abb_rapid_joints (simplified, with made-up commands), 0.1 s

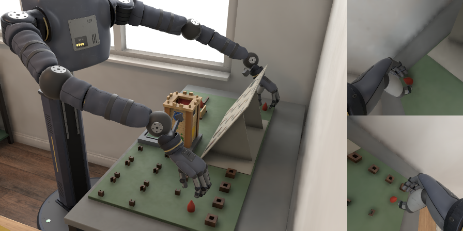R joints 76 17 -96 46 74 -38 22, 746 -126 104, 0 0 -100, 96 27 0, 34, tips 15 22 125, 21 71 125, 4 72 125, -12 72 122, -28 73 109. L joints 63 53 -93 27 129 -31 -37, 602 632 41, 0 -1 -100, -99 -16 0, 33, tips 15 -23 124, 21 -71 125, 4 -71 125, -13 -72 122, -27 -74 110. Torso joints 764. Base. Camera 1214 -785 784, -56 68 -48, 76 65 2
T_ROB_R: MoveAbsJ [76.5,16.6,-96.3,45.6,73.9,-38.5,22.2], v10, fine, tool0;
T_ROB_R: g_MoveTo 34.0;
T_ROB_R: Set_thumb [15.1,22.5,124.8];
T_ROB_R: Set_index [20.7,71.4,125.2];
T_ROB_R: Set_middle [4.0,71.5,125.4];
T_ROB_R: Set_ring [-12.4,71.8,121.6];
T_ROB_R: Set_little [-27.9,73.4,109.5];
T_ROB_L: MoveAbsJ [62.8,53.1,-93.0,27.1,129.2,-31.4,-36.5], v10, fine, tool0;
T_ROB_L: g_MoveTo 33.4;
T_ROB_L: Set_thumb [15.1,-22.7,123.9];
T_ROB_L: Set_index [20.8,-71.5,125.1];
T_ROB_L: Set_middle [4.0,-70.9,125.0];
T_ROB_L: Set_ring [-12.8,-72.2,121.7];
T_ROB_L: Set_little [-27.4,-74.1,109.6];
Set_torso [763.7];
Set_base [0.0,0.0,0.0];

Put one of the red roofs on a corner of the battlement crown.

T_ROB_R: MoveAbsJ [76.5,16.7,-96.3,45.7,73.8,-38.5,22.4], v10, fine, tool0;
T_ROB_R: g_MoveTo 34.2;
T_ROB_R: Set_thumb [15.3,22.3,124.8];
T_ROB_R: Set_index [21.5,70.9,125.2];
T_ROB_R: Set_middle [4.1,71.0,125.4];
T_ROB_R: Set_little [-27.9,73.6,109.5];
T_ROB_L: MoveAbsJ [61.0,51.0,-90.7,23.1,130.7,-32.1,-39.8], v200, fine, tool0;
T_ROB_L: g_MoveTo 33.6;
T_ROB_L: Set_thumb [15.3,-22.5,123.9];
T_ROB_L: Set_index [21.6,-71.5,125.1];
T_ROB_L: Set_ring [-12.0,-72.3,121.7];
T_ROB_L: Set_little [-27.3,-73.9,109.6];
